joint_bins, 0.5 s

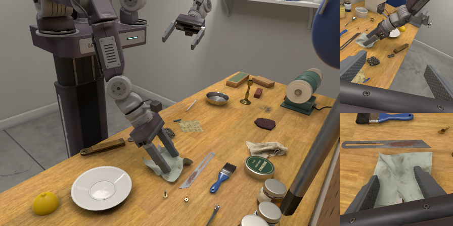R joints 8 75 83 124 21 30, 618 -190 918, 58 21 -79, 35 -94 0, 66. L joints 32 35 124 64 72 26, 382 124 1180, 21 -87 -44, -96 -27 8, 110. Torso joints 835. Camera 949 -641 1395, -53 69 -49, 77 63 6

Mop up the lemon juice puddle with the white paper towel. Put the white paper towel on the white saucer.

121 127 132 145 128 117 154 128 128 128 128 128 128 255 128
